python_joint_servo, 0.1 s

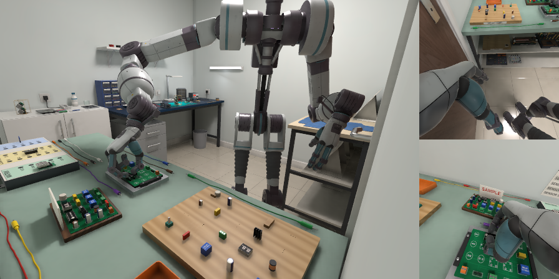R joints 0 76 -28 111 19 -42 105, 521 -502 35, 21 28 -94, 76 -65 -3, 2, tips 24 42 133, 27 72 136, 9 56 78. L joints -22 19 5 139 38 -91 10, 256 187 50, -40 -26 -88, -91 25 34, 119, tips 21 14 152, 30 -130 154, 6 -130 154. Torso joints 569. Base. Camera 1132 -182 376, -95 -8 -31, -9 100 2
right.servo_j([0.006, 1.327, -0.494, 1.934, 0.334, -0.738, 1.831])
right.gripper.move(0.002)
right.move_thumb(0.024, 0.042, 0.133)
right.move_index(0.027, 0.072, 0.136)
right.move_middle(0.009, 0.056, 0.078)
left.servo_j([-0.377, 0.326, 0.081, 2.417, 0.655, -1.591, 0.170])
left.gripper.move(0.119)
left.move_thumb(0.021, 0.014, 0.152)
left.move_index(0.030, -0.130, 0.154)
left.move_middle(0.006, -0.130, 0.154)
torso.move(0.569)
base.move(0.000, 0.000, 0.000)

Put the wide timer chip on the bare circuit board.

right.servo_j([0.006, 1.323, -0.495, 1.930, 0.332, -0.737, 1.829])
right.gripper.move(0.000)
right.move_thumb(0.025, 0.053, 0.128)
right.move_index(0.028, 0.062, 0.131)
left.move_thumb(0.021, 0.013, 0.152)
